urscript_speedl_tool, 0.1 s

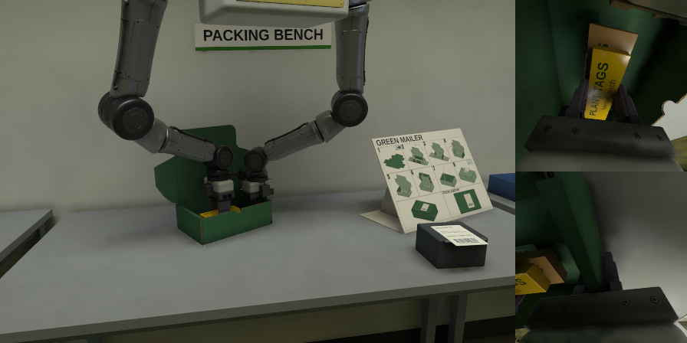R -9 414 1168, 0 100 0, 81 0 59, 14. L -129 388 1096, 0 100 0, 59 0 -81, 39. Base. Camera 1245, -1 24 97, 100 3 0

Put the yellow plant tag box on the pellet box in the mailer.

speedl(in_tool([0.000, 0.000, 0.000, 0.00, 0.00, 0.00]), a=5) # right
rq_move(156) # right
speedl(in_tool([0.000, 0.000, 0.000, 0.00, 0.00, 0.00]), a=5) # left
rq_move(113) # left
set_base([0.000, 0.000, 0.00])
